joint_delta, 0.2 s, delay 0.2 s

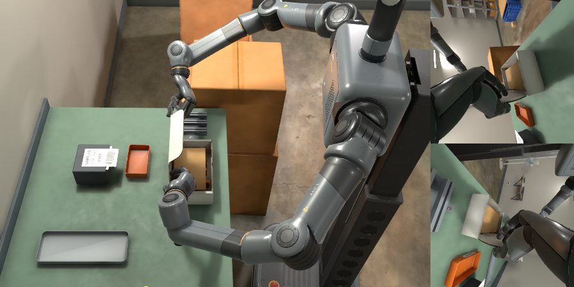R joints 52 50 -75 61 -32 67 5, 591 -107 153, 44 64 -63, -84 54 -3, 19, tips 17 25 124, 25 60 125, 6 60 125, -13 40 67. L joints 33 66 -60 83 -35 51 11, 548 174 151, 60 -49 -63, 64 77 2, 18, tips 17 -27 124, 25 -60 125, 6 -63 125, -14 -64 121. Torso joints 811. Base. Camera 346 978 1332, 6 -64 -77, -99 -13 3

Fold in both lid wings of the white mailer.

R442563532643500341573490t500506499i500493499m500495499r500500499 L435532527608502336551492t500500500i499509500m500508500r500500500 B500500500
